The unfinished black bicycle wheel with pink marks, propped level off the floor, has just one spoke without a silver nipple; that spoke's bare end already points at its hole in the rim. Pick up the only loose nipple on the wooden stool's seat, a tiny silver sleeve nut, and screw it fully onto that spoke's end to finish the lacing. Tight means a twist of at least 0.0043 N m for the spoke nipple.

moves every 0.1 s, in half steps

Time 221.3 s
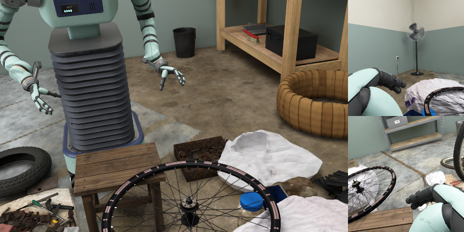C527 R371640567583556502489520403081t513490603i518589604m503590605e290587640 L488641596498562421410533528081t513510603i518411604m503411605e459585699

R500498502 L500498502
R500504502 L500504502
R500520502502500500500e507520505 L500520502e496516496
R498538504e511536509 L498538504502500500500e493530495
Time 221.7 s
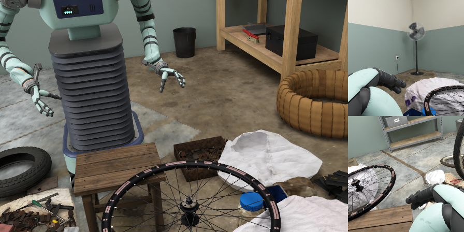C527 R371644568583556503489521403081t513490603i518589604m503590605e291589640 L488645597498562422410533528081t513510603i518411604m503411605e459586699

R498550502e511544507 L498550502e497538494
R500548500500500500500e508542503 L500548500e503538492
R500540502e506540503 L500540502500500500500e503534494
R500536502e506538503 L500536502e501532494
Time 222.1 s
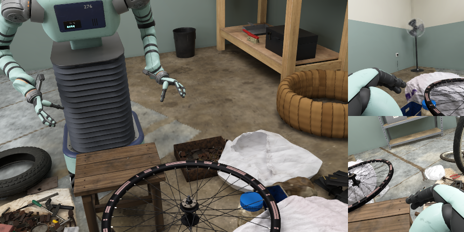C527 R371655568583556504489522403081t513490603i518589604m503590605e293598641 L488656597498563423410532529081t513510603i518411604m503411605e459594697

R500534500e506538503 L500536500498500500500e499532492
R502524498498500500500e507532505 L502524498e497528494
R502506498496500498500e505520506 L502506498496500500500e494516499
hold
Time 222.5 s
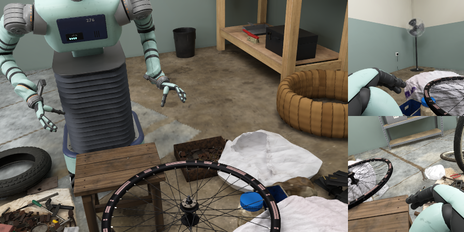C527 R371660567583556503490520403081t513490603i518589604m503590605e294605642 L488660596498562421410532528081t513510603i518411604m503411605e458600696

hold
R500498502
hold
Rt500501500i500499500m500499500 Lt500499500i500501500m500501500
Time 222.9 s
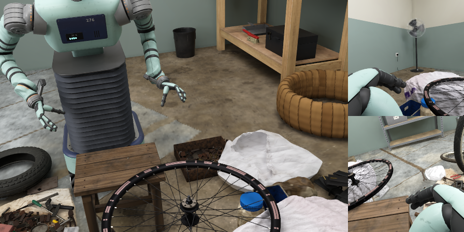C527 R372659567583556502490520403081t513490603i518589604m503590605e294605642 L488660596498562421410533528081t513510603i518411604m503411605e458600696

R513502494494496505500t500505501i500495501m500495500 L501500490504504496500t500494501i500506501m500507500
R531508486489492511500t500504501i500495501 L501502478507512491500t500489501i500511501m500512500
R546514477484488516500t500508501i500493501m500495500 L502506468511518487500t500490501i500512501m500512500
R555516471478484519500i500494500m500495500 L503510459514520484500t500494500i500505500m500505500e495534478
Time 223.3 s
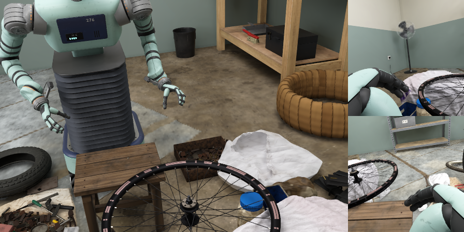C527 R379662563577563502496509401074t513496605i518582606m503584605e300612641 L489662591495567426416537539065t513500605i518423606m503422605e458603694

R559518471476482519500t500505500m500495500 L505510455514520482500t500495500i500504500m500505500e493540473
R561518471476482519500t500504500i500496500m500495500 L505510455514522482500t500495500m500502500e501538472
R561518471476482521500t500504500i500495500m500495500 L503508455514522482500t500499500i500499500m500501500e541530475
R561520473476482521500t500505500i500495500m500495500 L501508454514522482500t500496500i500502500m500502500e594518475
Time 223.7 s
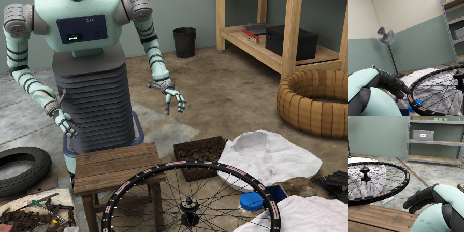C527 R392668557567574500509491401063t513502605i518576605m504578605e312623635 L489665580493575434429543556059t513496605i518424606m504425605e461611688

R561522473478482519500i500496500m500495500 L503514453514522484500t500486500i500509500m500505500e623510468
R561520471478482521500t500504500i500495500m500495500 L503514455516524484500t500499500i500502500m500501500e622506458
R561522471476482521500t500504500i500495500m500495500 L503516455516522482500t500503500e611504449
R561522469476482519500t500504500i500495500m500495500 L503516453516522482500e602502438
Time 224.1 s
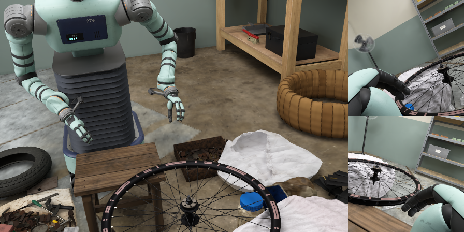C527 R404673551556582495524478405054t513506605i518571605m504573605e322632627 L490668571493582444443543570052t513492605i518428606m504427605e486613680

R563522469478482519500t500504500i500495500m500495500 L503516453514522482500e593500431
R563524471478482519500t500504500i500495500m500495500 L503518453514524482500e582498426
R563528469476482519500t500504500i500495500m500495500e543522441 L502520451516524482500e573498421
R563528469476482521500t500504500i500495500m500495500e543520435 L502522449516522484500
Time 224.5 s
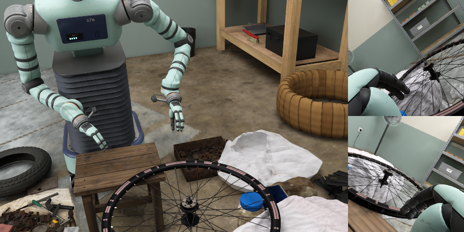C527 R419679543545588487540466415043t513510605i518565605m504567605e333637615 L491673561496589455463541583056t513495605i518426606m504426605e504613665

R565532466476482521500t500504500i500495500m500495500e549516438 L502528447514522484500
R566534464478482519500t500504500i500495500m500495500e557510437 L502534447514522482500e549498406
R566542462478484519500t500504500i500495500m500495500e561506433 L504544445514522484500e535502405
R568550460478484519500t500505500i500495500m500495500e571500433 L504554445514520484500
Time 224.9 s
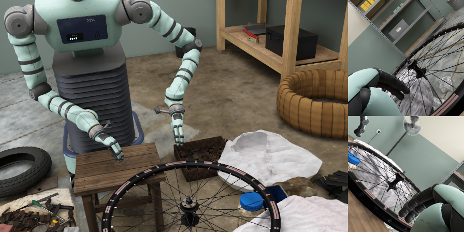C527 R435690534532591474559459430032t513515605i518558605m504560605e345640601 L492684547501594466485534593056t513495605i518426606m504426605e514613645

R557544467483488512500t500505500i500495500m500495500e566494444 L501552458509514489500
R536534478493494507500t500505500i500495500m500495500e548492460 L501540474506506495500
R517520488t500505500i500495500m500495500e529494476 L499522488
R504506496500500500500t500505500i500494500m500495500
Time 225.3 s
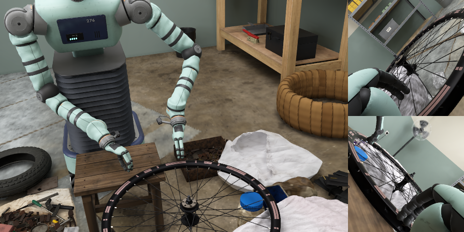C527 R442697529529591470564458435020t513521605i518552606m504554605e356639593 L493692542504595470490530595056t513495605i518426606m504426605e512618636

Rt500505500i500494500m500495500
Rt500505500i500494500m500495500
Rt500505500i500494500m500495500
Rt500506500i500494500m500495500
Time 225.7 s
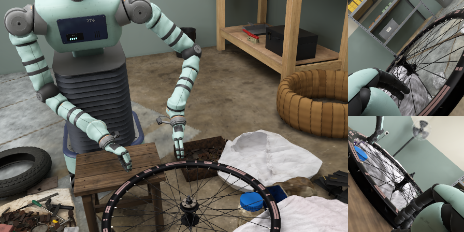C527 R442697529529591470564458435008t513527605i518545606m504548605e357639593 L493692542503595470490530595056t513495605i518426606m504426605e512618636

R498496502t500506500m500495500
R498494502t500506500m500495500 L498494502
Rt500506500m500496500
Rt500506500 L498494500
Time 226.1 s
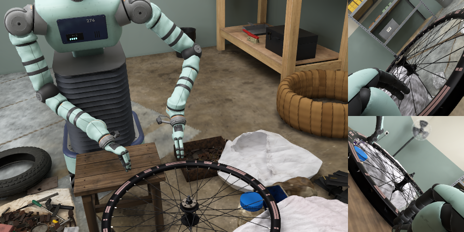C527 R442697529529591470564458435000t513533605i518543606m504543606e356639593 L493692542503595470490530595056t513495605i518426606m504426605e512617636

Rt500506498i500496499m500498499
Rt501514494i499490496m500495497
Rt501508497i499493498m500497499
Rt500504499i500498499m500499500
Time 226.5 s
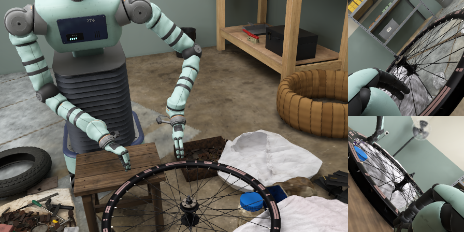C527 R442697529529591470564458435000t512535604i518541605m504540605e356639593 L492692542503595470490530595056t513495605i518426606m504426605e512617636

Rt501504499i500498499
Rt501503498i500498499
Rt501504498
Re492500483
Re479500460
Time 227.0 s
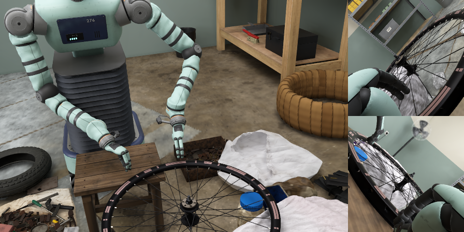C527 R442697529529591470564458435000t512535604i518542605m504541605e355639592 L492692542503595470490530595056t513495605i518426606m504426605e512617636

Re473496445
Re474492435
R498496500500498500500e478486428
Re483482423
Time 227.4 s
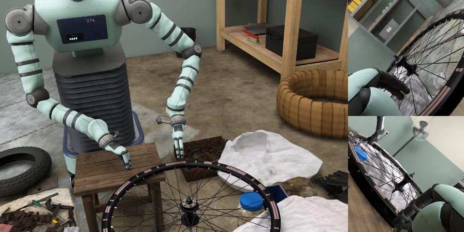C527 R442697529529591470564458435000t512535604i518542605m504541605e350637579 L492692542503595470490530595056t513495605i518426606m504426605e512617636

Re491476423
Re499472422
R502502498e513472436 L500510496
R505516493e527482469 L502542486
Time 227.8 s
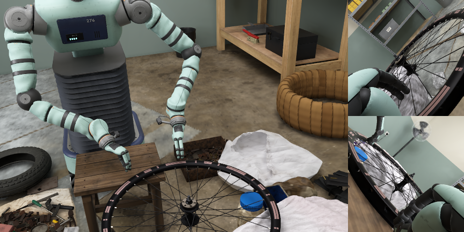C527 R442697529529591470564458436000t512535604i518542605m504541605e349632563 L492693542503595470490530595056t513495605i518426606m504426605e512618635

R511524489t500503499e537492492 L503564477
R515520486e540494495 L501568478
R513514486e536492496 L500560480t500496500i500503500m500504500
R511506491e528494497 L498544486t500495500m500502500
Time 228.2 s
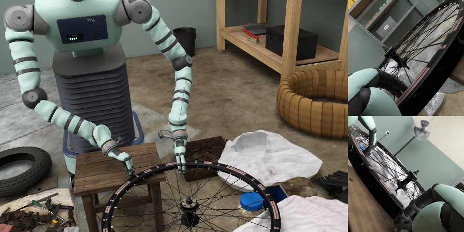C527 R445702526529591470564458436000t512535604i518542605m504541605e356630562 L493708537503595470490530595055t513495605i518427606m504426605e499628630

R506500495 L499526492t500500499i500500499m500501500
R502498498 L500510498t500498500i500501500m500501500
Lt501486498i500509499m500506499
Lt500498500i500502500m500501500
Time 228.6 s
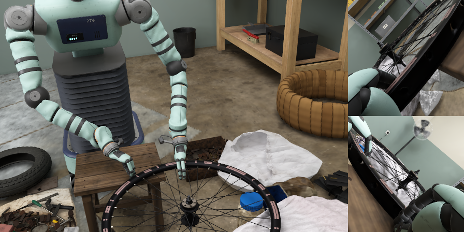C527 R446703525529591470564458435000t512535604i518542605m504540605e358630562 L493712536503595470490530595047t513490604i518430605m504430605e494631628

Lt500491500i500507500m500504500
Lt499500500i500503500m500503500
Lt500497500i500505500m500505500
Lt500497500i500505500m500505500
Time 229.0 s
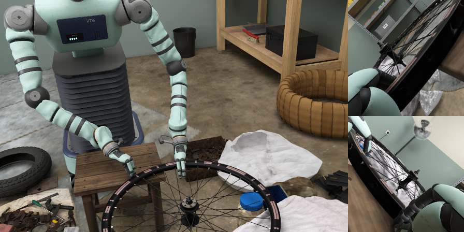C527 R446703525529591471564458435000t512535604i518542605m504541605e358630562 L493712536503595470490530595036t513484604i518437605m504434605e494631628

Lm500505500
Lt500497500i500504500m500505500
Lt500497500i500504500m500505500
Lt500497500i500504500m500505500
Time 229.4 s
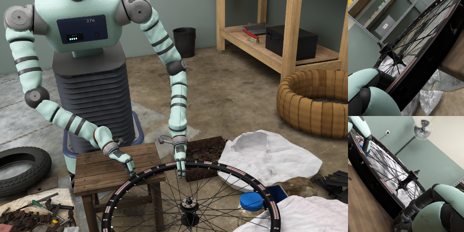C527 R446703525529591471564458435000t512535604i518542605m504541605e358630562 L493712536503595470490530595027t513481604i518442605m504440605e494631628

Lt500497500i500504500m500505500
Lt500496500i500504500m500505500
Li500504500m500505500
Lt500496500i500504500m500505500
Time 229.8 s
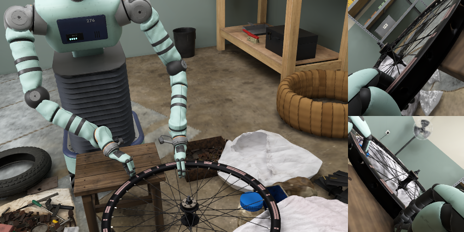C527 R446703525529591471564458435000t512535604i518542605m504541605e358630562 L493712536503595470490530595018t513477604i518446605m504446605e494631628

Lt500496500i500505500m500505500
Li500505500m500505500
Lt499496500i500505500m500505500
Lt499496500i500505500m500505500
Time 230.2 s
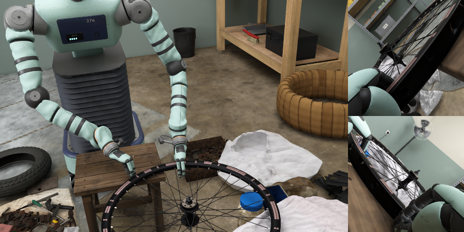C527 R446703525529591471564458435000t512535604i518542605m504541605e358630562 L493712536503595470490530595009t513473604i518452605m504452605e494631628

Lt500496500i500505500m500505500
Lt500496500i500500499m500505500
Lt501491497i499507497m500502498
Lt502480491i499514493m500504496
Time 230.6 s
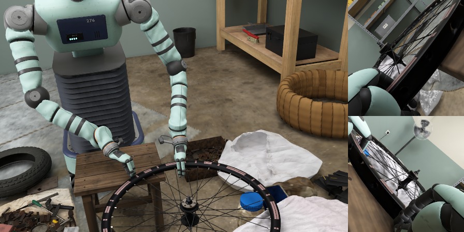C527 R446703525529591471564458435000t512535604i518542605m504541605e358630562 L493712536503595470490530595001t513470604i518455605m504458605e494631628

Lt504473486i499518491m500507495
Lt503477488m500506497
Lt503480490
Li499516492
Lt504480490
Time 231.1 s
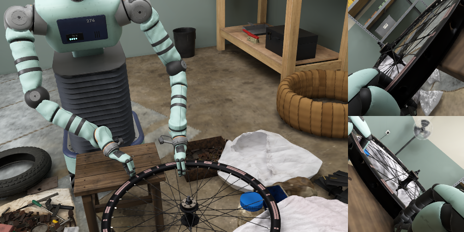C527 R446703525529591471564458435000t512535604i518542605m504541605e358630562 L493712536503595470490531595000t512463602i517458603m503461602e494632628

Li499517492
hold
L498494504
R500494504500498500500 L496494515500496498500
R501494506500494500500 L495494525500492500500
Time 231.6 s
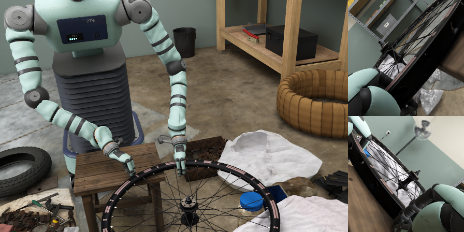C527 R446703525530591471565459436000t512534604i518542605m504538604e358630562 L493712537504595470487530594000t512464602i518458604m503461602e494632629

R501494508500492500500 L492496533500490500500
R501496508500492500500t500504499 L492494537498488498500
R503496510500492500500 L493494541498486498500
R503496512500490500500 L491494545498484498500
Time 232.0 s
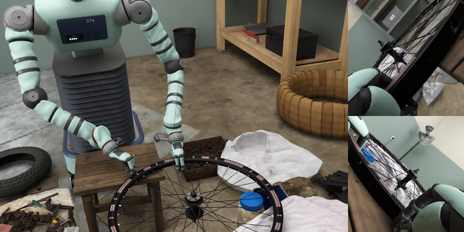C527 R446703528531591473569459440000t513534604i518542605m504537603e356630561 L492712544507595471478530593000t512463602i518458604m503461602e492632635

R503496512500490500500 L491492545498484500500
R503496512500490498500 L491492543498484500500
R505496509500490500500 L491492541498486498500
R505496509500492500500i500497499m499505502 L490492537498488498500e468504536
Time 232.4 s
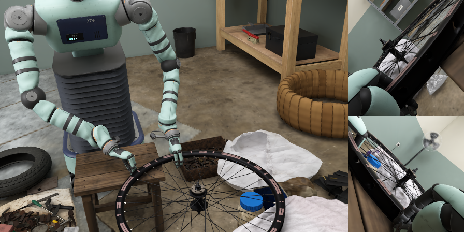C527 R447703531533591475573458446000t513533604i518542605m504535602e355629560 L490712552511595472468530590000t512463602i518458604m503461602e487633643

R505496507500494500500t500505498 L492492535498488500500
R505496506502494500500 L493492529498490498500
Ri499497499
Rt500504499
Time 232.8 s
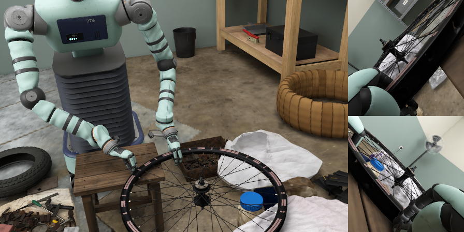C527 R447702532534591476574458448000t513534604i518542605m504535602e355629559 L490712555512595472463530588000t512463602i518458604m503461602e483633647

hold
Li498518490
R504496496
R507496491 L496492504498498500500
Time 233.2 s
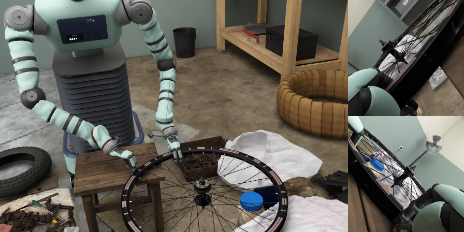C527 R448703532534591476574458448000t513533604i518542605m504535602e355629559 L489712555512595472463531588000t512463602i518459604m503461602e483633648

R510496485 L496492504498496500500
R514496482m499507503 L497492506500496500500
R514498482 L497492506500496500500
R512498482 L497492506498496498500
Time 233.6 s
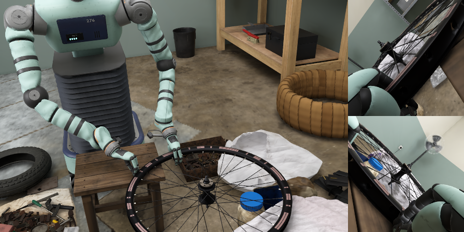C527 R450703529534591476574458448000t513533605i518541605m504534601e358628559 L490712555513595473459530586000t512463602i518459604m503461602e482634647

R511496487 L496492504498496498500
Rt500504498i500499500
L497492506
hold
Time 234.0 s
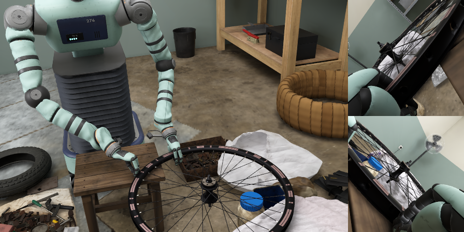C527 R451703528534591476574458448000t513533604i518541605m504534601e360628559 L490712555513595473458530585000t512463602i518458604m503461602e481634647

hold
R494490505498490504500t500503499i500500499m499508504 L496492504
R483484512499478506500t500498500i500505501m499511504e476484467
R480482520499470508500t500492500i501511501m499515503e471476455
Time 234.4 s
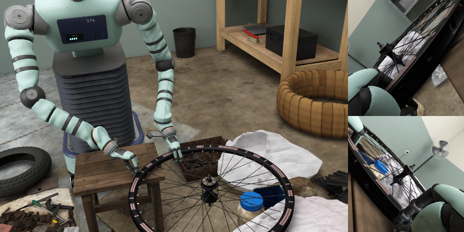C527 R449701529534592479581460456000t513532604i518544605m503543605e357626555 L489712556514595473458531585000t512464602i518459604m503462602e481634648

R477482525497466510500t500489500i501513501m500514501e474472453 L498490502
R479484527497464510500i500510500e481468454 L500480500498502498500
R483486526499464510500t500495500 L500466500496502496500
R485486528499464512500t500499500 L500458498494502497500
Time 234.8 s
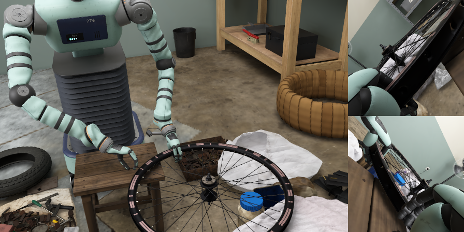C527 R445699534531594484591466477019t513523604i518555606m503554605e352620546 L490709556515595471458532585000t512463602i518459604m503462602e482633650

R487486528499462512500 L500448496494502497500
R491488527499462512500i500499500 L502444496494500497500
R493490527497464510500 L503444494491500495500t505481491i498518490m501503498
R493490529497464510500t500501501 L503440492491500495500
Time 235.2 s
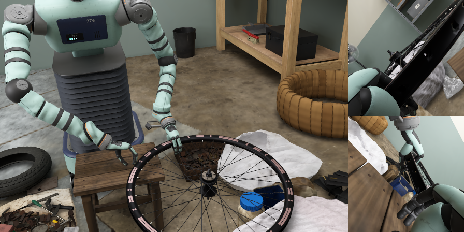C527 R443697541526596491596475507019t513523604i518554606m503555605e354612538 L490697554517592465460539583000t512463601i518459604m504461602e484631653

R495490529499464512500 L503438492492500497500m501504498e509492509
R497490529499464512500 L505436489492502497500e509492507
R499490528497464510500 L505436487491502495500e515492504
R501492528497464510500 L504436485491500495500
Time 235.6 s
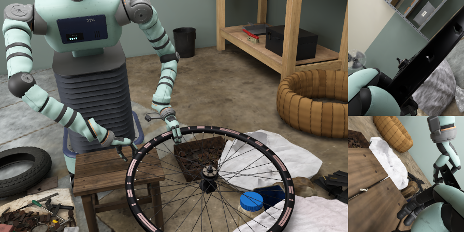C527 R442696547519598496593483534018t513524605i518554606m503555605e360606535 L491684551520589460461545580000t513463602i518459604m505461602e486629656

R501494528499464512500 L506434485491500495500
R501494530499466512500 L508434483492500497500
R503492528497466510500 L508436483492500497500
R503494530497464510500 L508438481491500495500
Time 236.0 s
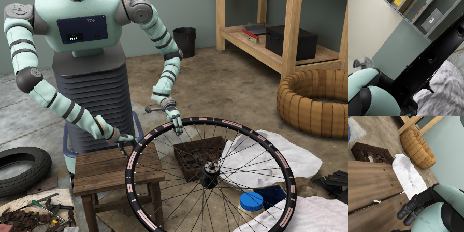C527 R442696553513599498583490555018t513524605i518554606m503555605e368602534 L493672548522586454462551578000t513463602i518459604m505461602e491627657

R505494530497464512500 L508440481493500495500e513498488
R505494530497466512500 L508444481494500497500
R506494532497466510500 L508446481494500497500i498519489
R507496529497464510500 L506452483494500497500
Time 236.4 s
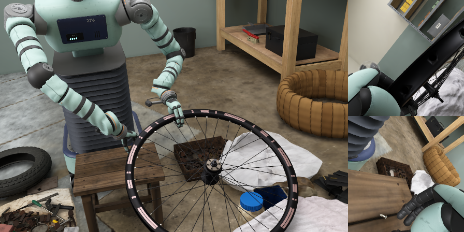C527 R444696560504600498563499578018t513524605i518554606m503555605e378600537 L495659543525582449464557574000t513463602i518459604m505461602e494626655

R507496527499466510500 L506456483494500497500
R505496524499474508500 L506460485496500498500
R504496518499482506500 L507466487496500498500
R501496510498490504500 L503478492
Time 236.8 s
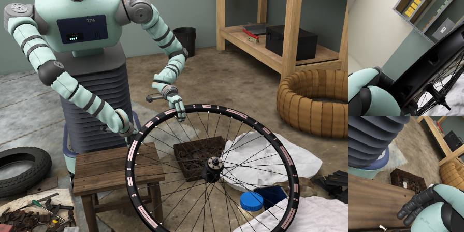C527 R445696564498600498548503588018t513524605i518554606m503555605e385600542 L497652540527580446465560572000t513463602i518459604m505461602e497625653

hold
hold
hold
Rt500499500i500502500m500499500
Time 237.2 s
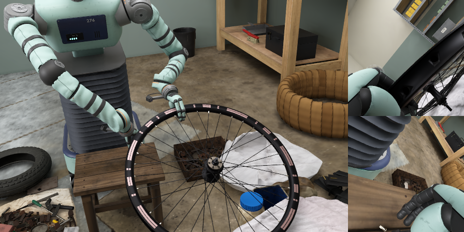C527 R445696564498600497547503588018t513524605i518554606m503555605e386599543 L497652540527580446465560572000t513463602i518459604m505461602e497625652

Rt500492501i499510501m501493495
Rt499480501i497523501m501483480
Rt500472500i496527500m502482465
Rt500473498i496525497m501490468
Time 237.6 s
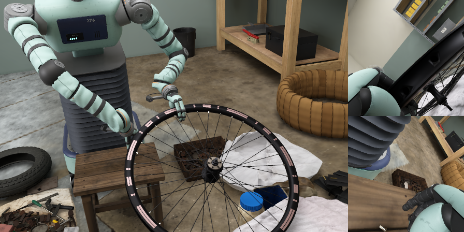C527 R445696564498600497547503588043t512502606i515579607m504536579e386599543 L497652540527580446465560572000t513463602i518459604m505461602e497625652

Rm501499479
Rt500491498m500501490 Lt503482491
Rm500500495 Li498518489m499504498
Lt503483491i499518489
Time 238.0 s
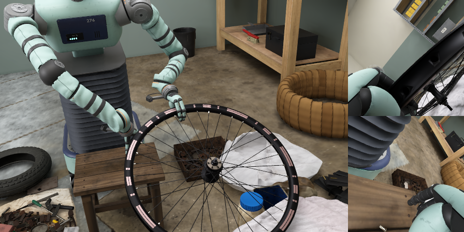C527 R445696564498600497547503588061t513490603i513589604m505537564e386599543 L497652540527580446465560572000t513463602i518459604m504462602e497625652

Rt500502501i499493502
R498502502500498498500t500507501i499487496 Lt505483491
R498508502502496496500t500510498i499485491
R496512502502496496500t500512494i500488487 Lt506483492i499518489
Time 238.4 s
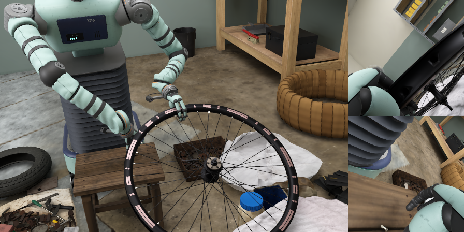C527 R445698565499600498546502589046t512496603i512573599m505536563e386601544 L497652540527580446465560572000t511462601i517460603m503462602e497625652

R496512502500496496500i501491490
R498510502500496496500i501492495 Lt506482492
R498508502502496496500t497498492i501497498
R496506502i500497500
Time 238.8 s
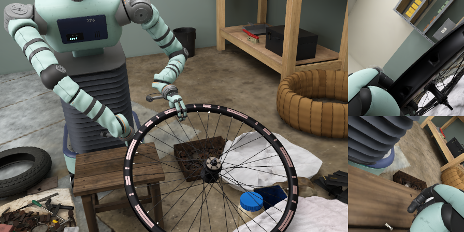C527 R445701565502600499543500590031t514508601i513565592m505536563e385605547 L497652540527580446465560572000t511462601i517461603m503462602e497625652

R498504502500498498500t499499488i500498500 Li498518489
Rt500506492
Rt499501499i500498499m500500499
Rt500507500i501492497m500500498 Li498519489
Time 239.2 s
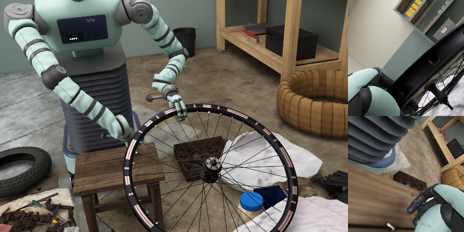C527 R445702565503600499542500591027t513510593i514563591m505536562e385606548 L497652540527580446465560572000t511462601i518461603m503462602e497625652

Rt500502498i501495500m500500499
Rt501508497i500496501 Lt507482492m502504498
Rt501507497i500497501m500500501
Rt501511499i500496501 Li498520488
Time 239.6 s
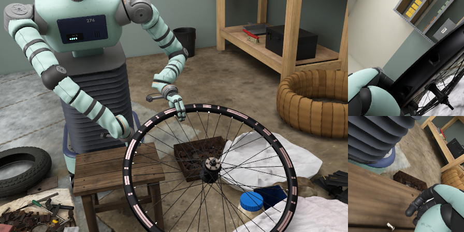C527 R445702565503600499542500591016t514518591i514557591m505536562e385606548 L497652540527580446465561572000t512463602i518460604m505461603e497625652

Rt501509499i501495500 Lt506481491m500505497
Rt500500499i501496499
Rt500505497i502490495m500500498
Rt500499500i500499500m500501500 Lt505479490
